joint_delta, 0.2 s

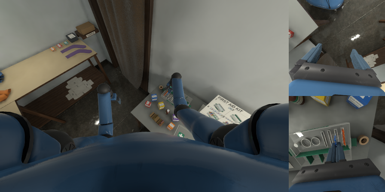R joints 7 26 61 0 -86 36, 580 -274 102, -1 0 -100, 68 73 0, 5. L joints 5 0 112 0 -110 -5, 435 246 196, 4 1 -100, 0 100 1, 94. Torso joints 831. Base. Camera 95 -2 938, 47 -1 -88, -3 -100 0

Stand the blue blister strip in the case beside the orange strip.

R501513431500558504501 B500500500
